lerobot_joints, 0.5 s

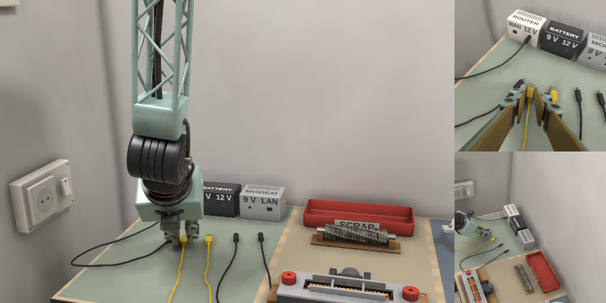R joints 34 60 109 50 -34 166, 690 -613 34, 18 -63 -75, -96 -29 1, 20. Torso joints 147. Camera 292 296 525, 29 -91 -29, -96 -29 -4
{"j1.pos": 33.7, "j2.pos": 60.0, "j3.pos": 109.1, "j4.pos": 50.4, "j5.pos": -33.5, "j6.pos": 166.4, "grip.pos": 11, "t1.pos": 147.0}

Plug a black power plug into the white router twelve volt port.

{"j1.pos": 33.9, "j2.pos": 60.6, "j3.pos": 109.0, "j4.pos": 48.5, "j5.pos": -34.0, "j6.pos": 168.4, "grip.pos": 0, "t1.pos": 147.1}
